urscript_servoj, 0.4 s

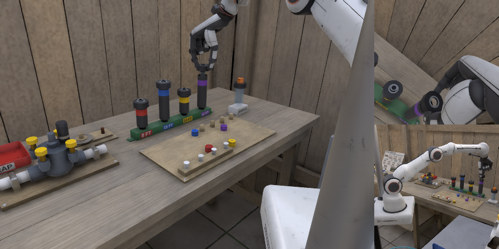R joints -19 54 40 6 67 -62, 801 360 1001, 0 0 -100, 57 82 0, 30, tips 21 30 177, 21 98 178, 9 64 89, -15 61 80, -31 59 72. Torso joints 488. Base. Camera -270 280 1218, 90 12 -41, 13 -99 1
servoj([-0.3366, 0.9413, 0.7025, 0.1129, 1.1666, -1.0899])
rq_move(199)
set_thumb([0.021, 0.030, 0.177])
set_index([0.021, 0.098, 0.178])
set_middle([0.009, 0.064, 0.089])
set_ring([-0.015, 0.061, 0.080])
set_little([-0.031, 0.059, 0.072])
set_torso([0.488])
set_base([0.000, 0.000, 0.0000])

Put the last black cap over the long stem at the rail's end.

servoj([-0.3374, 0.9323, 0.7454, 0.1446, 1.1180, -1.0966])
rq_move(228)
set_thumb([0.022, 0.043, 0.175])
set_index([0.022, 0.086, 0.175])
set_middle([0.009, 0.063, 0.089])
set_ring([-0.015, 0.061, 0.079])
set_little([-0.030, 0.058, 0.073])
set_base([0.000, 0.000, -0.0003])
